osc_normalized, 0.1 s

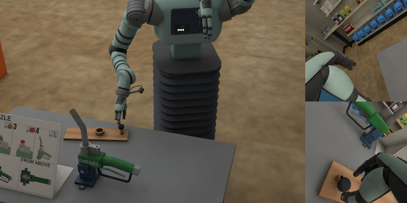R 271 -353 74, 0 0 -100, 88 -48 0, 23, tips 13 14 104, 13 64 105, 5 37 63. L 444 -23 583, 0 0 -100, -100 0 0, 81, tips 13 10 103, 18 -89 104, 3 -90 105. Base. Camera 1943 -380 1262, -83 9 -55, 11 99 -1

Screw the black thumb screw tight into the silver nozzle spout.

[0.013, -0.004, -0.043, 0.000, 0.000, 0.000, 0.43, 0.000, 0.000, 0.000, 0.000, 0.000, 0.000, 0.000, 0.000, 0.000, 0.000, 0.000, 0.000, 0.000, 0.000, 0.000, -1.00, 0.000, 0.000, 0.000, 0.000, 0.000, 0.000, 0.000, 0.000, 0.000, 0.000, 0.000, 0.000]
